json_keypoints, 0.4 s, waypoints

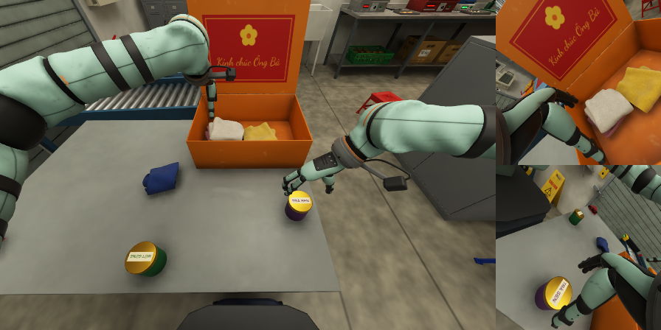R 421 -144 126, 0 -7 -100, 3 100 -7, 81, tips 13 -10 103, 18 89 104, 3 89 105. L 668 106 202, -3 0 -100, -100 -8 3, 81, tips 13 11 103, 18 -89 104, 3 -90 105. Base. Head 0 36. Camera 213 -1 474, 64 0 -77, 0 -100 0
{"right": {"points": [420.9, -136.3, 245.6, 419.4, -194.5, 129.2, 422.2, -94.2, 122.5], "thumb": [12.7, -9.7, 103.2], "index": [18.0, 88.6, 104.4], "middle": [3.3, 88.9, 105.3]}, "left": {"points": [670.7, 105.9, 321.6, 617.5, 102.1, 202.9, 717.7, 110.0, 200.3], "thumb": [12.8, 10.6, 103.2], "index": [17.8, -89.0, 104.1], "middle": [3.2, -90.0, 105.3]}, "base": [0.0, 0.0, 0.000], "head": [0.001, 0.621]}

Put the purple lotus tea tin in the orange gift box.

{"right": {"points": [421.4, -135.2, 234.7, 420.3, -194.2, 118.7, 421.9, -93.8, 111.3], "thumb": [12.6, -9.8, 103.1], "index": [18.1, 88.8, 104.3], "middle": [3.3, 88.6, 105.3]}, "left": {"points": [633.6, 153.8, 330.6, 580.8, 150.7, 211.7, 681.2, 157.3, 209.5], "thumb": [12.9, 10.3, 103.4], "index": [17.7, -89.3, 104.9], "middle": [3.3, -89.7, 105.2]}, "base": [0.0, -0.2, 0.000]}
